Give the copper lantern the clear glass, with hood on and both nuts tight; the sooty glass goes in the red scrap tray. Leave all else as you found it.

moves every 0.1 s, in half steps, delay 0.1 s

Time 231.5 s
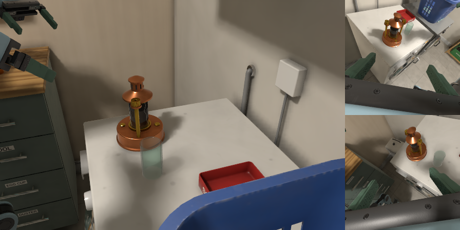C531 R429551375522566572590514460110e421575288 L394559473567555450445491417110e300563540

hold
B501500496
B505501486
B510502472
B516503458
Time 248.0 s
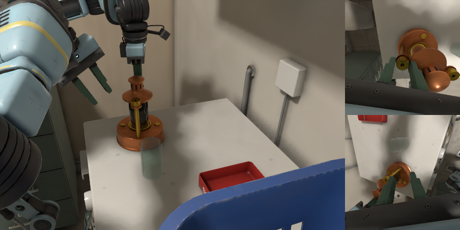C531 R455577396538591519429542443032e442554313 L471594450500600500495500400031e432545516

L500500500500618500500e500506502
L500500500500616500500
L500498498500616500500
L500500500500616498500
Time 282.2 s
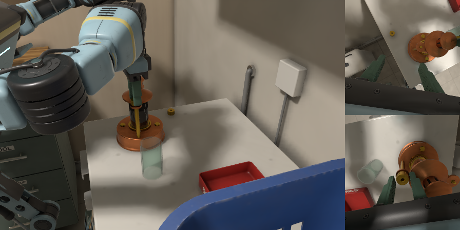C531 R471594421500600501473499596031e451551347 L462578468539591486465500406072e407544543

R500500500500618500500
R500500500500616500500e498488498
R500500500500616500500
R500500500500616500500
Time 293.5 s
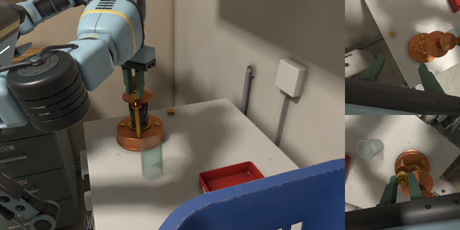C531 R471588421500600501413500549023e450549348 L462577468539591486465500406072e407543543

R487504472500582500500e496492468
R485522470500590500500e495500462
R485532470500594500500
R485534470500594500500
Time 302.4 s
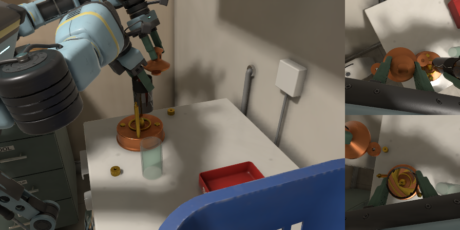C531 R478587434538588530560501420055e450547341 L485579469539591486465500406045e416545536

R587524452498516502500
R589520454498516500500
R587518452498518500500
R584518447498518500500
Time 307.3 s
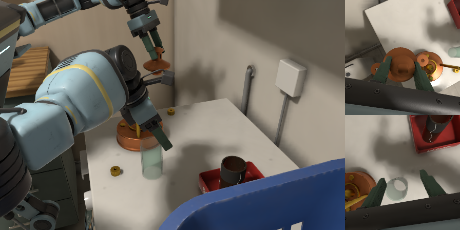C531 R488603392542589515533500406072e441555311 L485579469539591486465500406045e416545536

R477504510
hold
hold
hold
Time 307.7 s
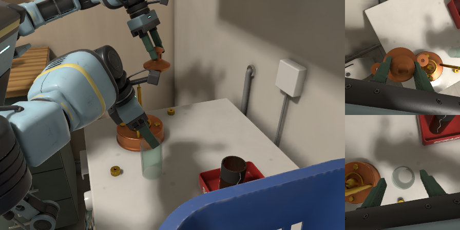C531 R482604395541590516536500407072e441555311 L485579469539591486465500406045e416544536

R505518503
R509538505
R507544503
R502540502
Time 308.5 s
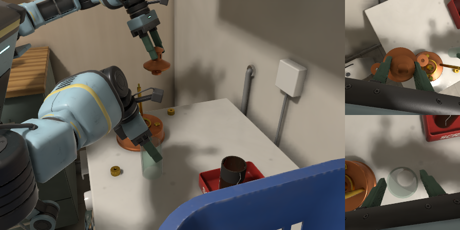C531 R484616396541590516537500407072e442561312 L485579469539591486465500406045e416544536

hold
R498500500500500500479
hold
hold
hold
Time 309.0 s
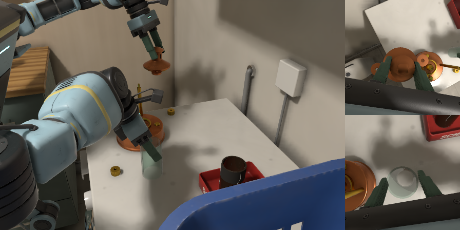C531 R484616396541590516537500407057e442561312 L485579469539591486465500406045e416544536

R500496500
R500478500
R503454504
R510438523500496500500e510466521
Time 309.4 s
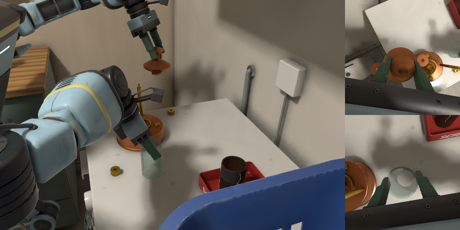C531 R484614396541590516537500407055e442561312 L485579469539591486465500406045e416544536

R516430544500492500500e517458540
R524434565500488500500
R531442582500484500500
R530450588500484500500
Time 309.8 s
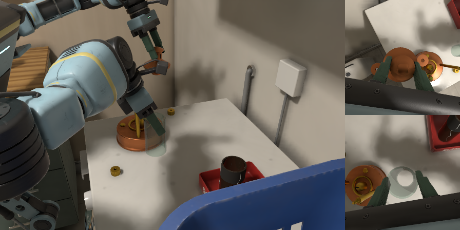C531 R487600405540590518542500409055e445553320 L485579469539591486465500406045e416544536

R522454590500484500500
R495472590500482498500
R464494587500482498500
R437508570502484498500e505496540
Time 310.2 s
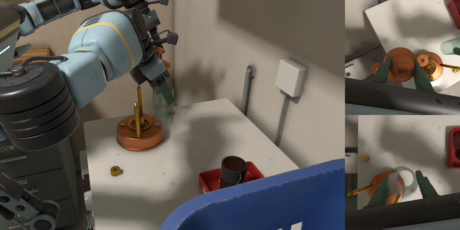C531 R490591424536590523553500415055e449549338 L485579469539591486465500406045e416544536

R422514544502486500500e501494520
R430514527500488500500
R450512517500490500500
R475506508
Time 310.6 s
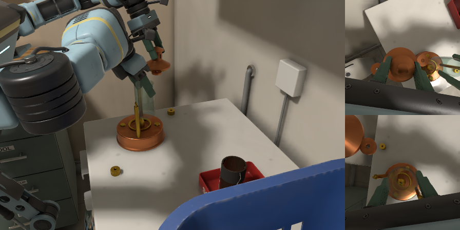C531 R475594436535590527562499422055e450548344 L485579469539591486465500406045e416544536

hold
hold
hold
R498520498502500500500
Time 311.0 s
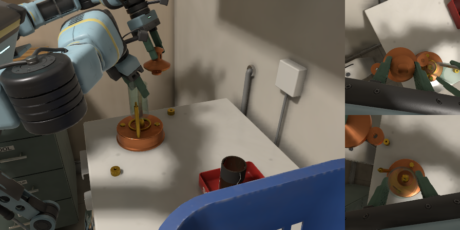C531 R472594437534590528564500423055e450549344 L485579469539591486465500406045e416544536

R496540499
R498542498502500500500
R500532498
R498526500
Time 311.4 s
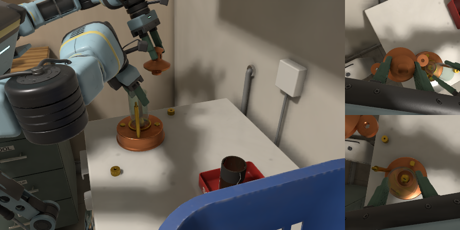C531 R472602436534589529564501423055e451553343 L485579469539591486465500406045e416544536

R498518500
R500508500
hold
hold
R500506500500500500514
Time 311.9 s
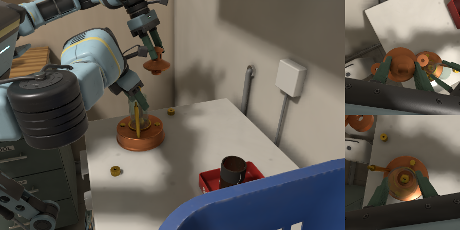C531 R471605437534589529564501423055e451555343 L485579469539591486465500406045e416544536

hold
hold
hold
R500488498
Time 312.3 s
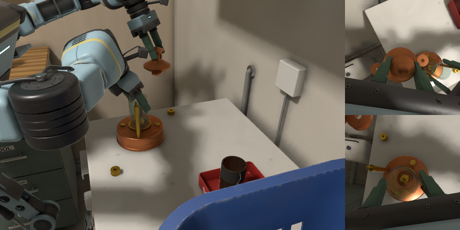C531 R472605437534589529564501423069e451555343 L485579469539591486465500406045e416545536

R500468498
R500444500
R500426500
R495434483497502505465
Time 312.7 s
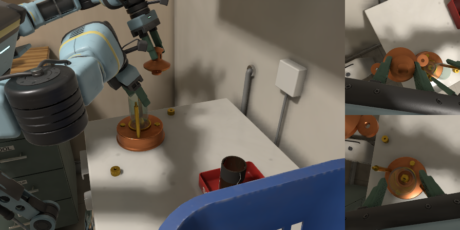C531 R472599436534589529564501423069e450552343 L485579469539591486465500406045e416544536

R484456452494504511500
R477488425491506516500e489482449 L492500489
R472516409489508518500 L477498474
R470542410487508520500 L460498456
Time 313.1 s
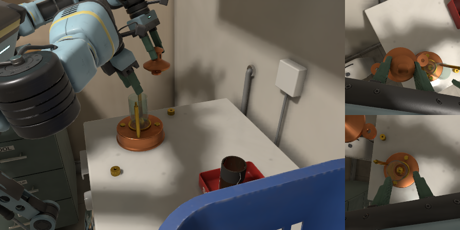C531 R469589427529593524562502421038e449546337 L485579469539591486465500406045e416544536

R472566420485508521500 L447498442
R474578431485508521500 L442498435
R477584439485508521500 L437498432
R480586443485508519500 L437498432e519476470
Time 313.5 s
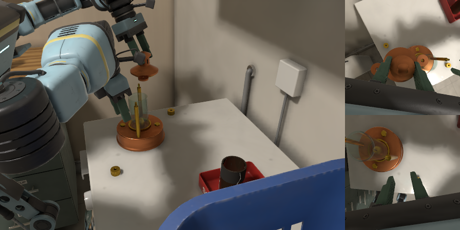C531 R463602409516598513556502418034e447552325 L474579457539591486465500406045e419542533

R480586445487508517500e494536477 L440500435
R482572452488508514500 L450500446
R488550466490506512500 L463496460
R493532481 L478498477
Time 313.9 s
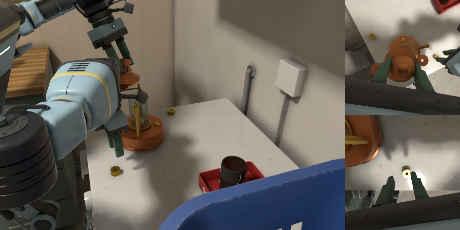C531 R459620397503600503551501414034e445560320 L462580443539591486465501406045e424538525

R497514492498502502500
hold
L500500500
hold
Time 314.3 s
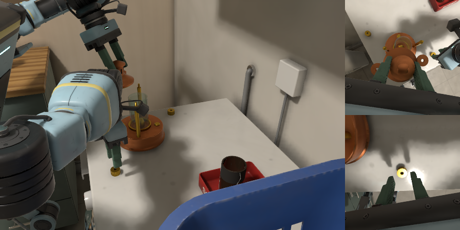C531 R458624395500600500549500413034e445562319 L459580440539591486465500406045e425537523

R498508500 L510500496
R496522501500498500500 L527498489
R496530501 L542498485
R498528500 L550498481498500498500
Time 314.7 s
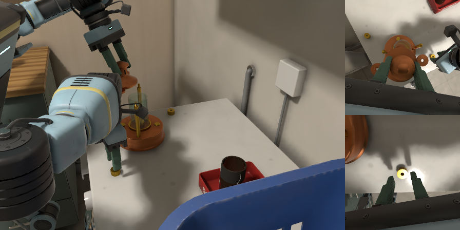C531 R458627395500600500550500413034e445563319 L463580438539591486465500406045e426537522

R500524500 L546500482
R500520500 L534500488500500498500
R500512500500500500479 L519504493
L506514497
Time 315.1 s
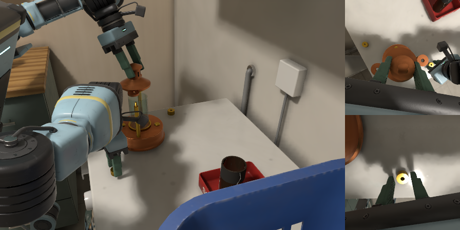C531 R458632395500600500550500413034e445566319 L472580435540591485465500406045e429539517

L500524500
L500530500e501508504
L498530500
L498522500
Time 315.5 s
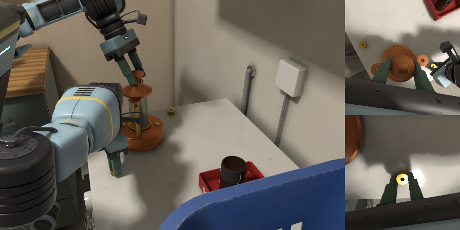C531 R458632395500600500550500413023e445567319 L472586435540591485465500406045e430541517

L500518500
L500514500
R500488500 L498510500
R500468500
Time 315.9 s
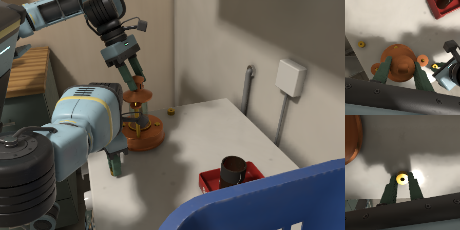C531 R457632395500600500550500413023e445566319 L472589435540590485465500406045e431542517

R497448496500484498500
R494436491501456496500
R489440486501432494500
R487452482501418492500e485466470
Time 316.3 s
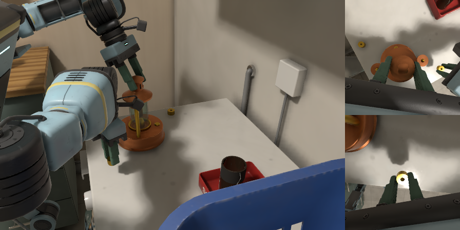C531 R457620393503600501568499427023e444561317 L472589435541590485465500406045e431542517

R487460482500412490500e483470471
R487462482498410488500e482474469
R487466482496410487500
R489464482494408487500
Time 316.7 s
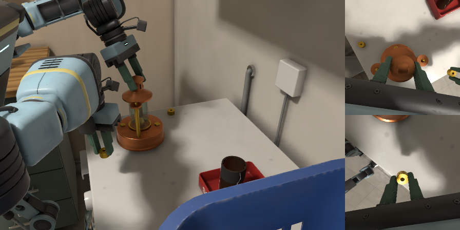C531 R453612389510599504598491485023e441555311 L472589435541590485465500406045e430542517

R491462483492410487500
R494462487489410486500
R499462492487408484500e487478482
R505462495487410484500e488478488
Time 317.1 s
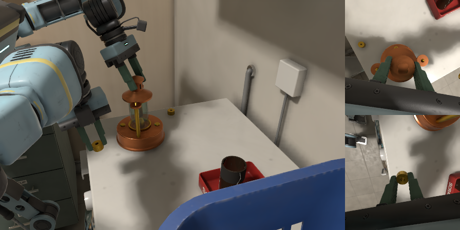C531 R452603386518598507584481551023e437551305 L472589435541590485465500406045e430542517

R510460498485412484500e490480490
R515460504483412483500e493476495
R518460509480412481500
R522460512480412481500
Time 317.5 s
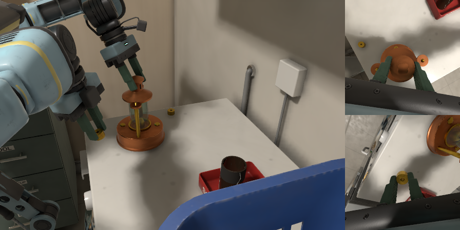C531 R454595386526596510530482594023e435546303 L472589435541590485465500406045e430542517

R526460512478412481500
R527460514476414480500
R527458514474414478500e499476508
R527458514474414478500e497474509
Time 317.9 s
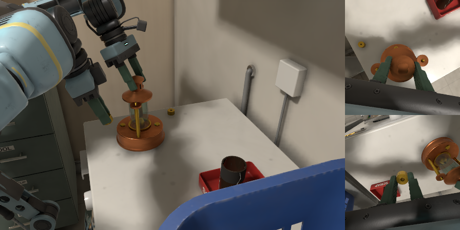C531 R459586389532594514464499593023e435543304 L472589435541590485465500406045e430542517

R525462514474424480500
R520470511478438481500
R513482506485458486500
R507490503
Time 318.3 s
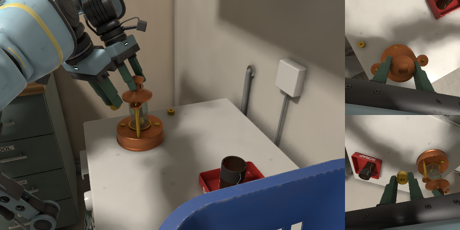C531 R464578391539591516424521561023e435539306 L472589435541590485465500406045e431543517

hold
R500500500500500500500
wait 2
L500508500500500502527
hold
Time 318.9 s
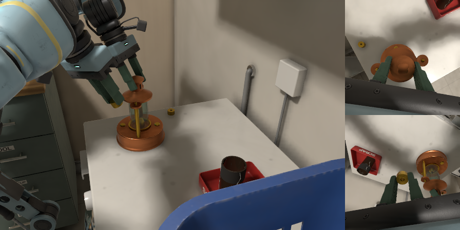C531 R464578392539590517422523558023e435539306 L472589435541590485465500406045e431543517

hold
R500500500
L498500500
hold
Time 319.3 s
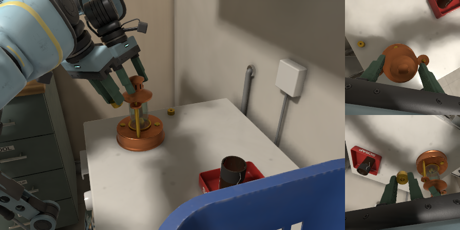C531 R464578392539590517422523558023e435539306 L472590435540591485465500406072e431543517

L500488500
L500466500
L500444500
L500426500
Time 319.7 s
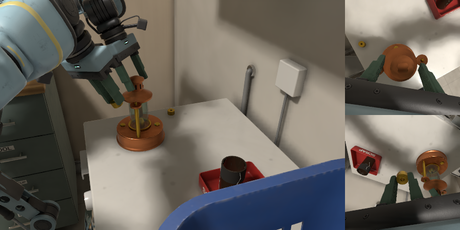C531 R464578392539590517422523558023e435539306 L472587435540591485465500406072e430542517

L511434514500502502462
L529460540503504508500e486484515
R504502513497498505500 L544498563508504513500
R510502535492498514500 L551528572509506515500
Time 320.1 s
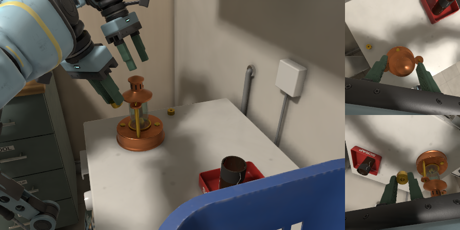C531 R464578391539590517422523558023e435539306 L475574439537592486464500407055e428536518

R516504558488496522500 L549556571509508517500
R522502579487494529500 L542574566509508517500
R523502587485494533500 L534586555509508517500
R523502587485494533500 L528592544509506517500
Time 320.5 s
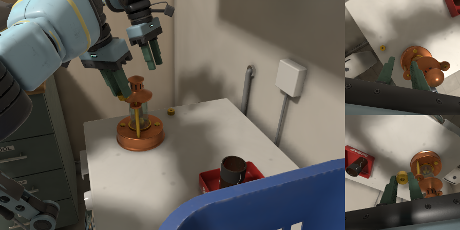C531 R467578403524597510417515554023e443537322 L485584454525596490459501409034e428543522

R519500574489496528500 L523596539509506515500
R516500554492496522500 L521596539509508515500e511538492
R510500533496498511500 L521594537507508517500e510534488
R504500513499500504500 L522592535507508517500
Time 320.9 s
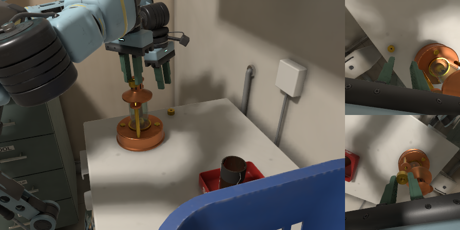C531 R471578420502600501413501549023e448537346 L491605464512599495454502411034e430552521

L520580531506506513500
L514558522506504509500
L509534515503502506500
L501516506
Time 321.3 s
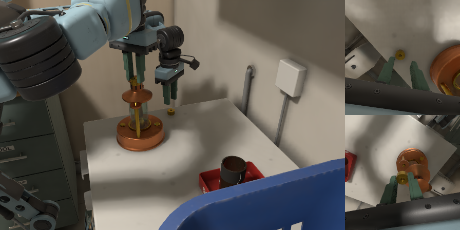C531 R472579421500600500413500549023e448537349 L495622470501600499449500414034e433560517

hold
L500500500
hold
R498510500 L500508500
